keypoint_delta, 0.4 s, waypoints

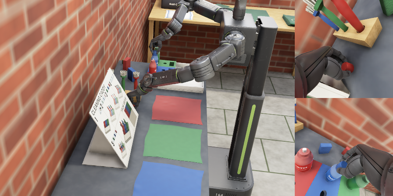R 82 826 2004, -8 99 -15, -96 -3 29, 17, tips 14 23 104, 18 51 105, -1 53 104, -8 36 47, -18 35 42. L -37 973 1590, -6 99 -13, 89 0 -46, 20, tips 12 -22 104, 20 -55 105, 4 -54 105, -8 -36 47, -18 -35 43. Base. Camera 996, 2 50 87, 100 -4 0

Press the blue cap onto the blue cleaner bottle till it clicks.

R500496500485500505516501496t501534484i499481491m505483491r500500500l501499500 L500500500486500507514500493t502479494i498512496m500509497r500500500l500500500 B500500500
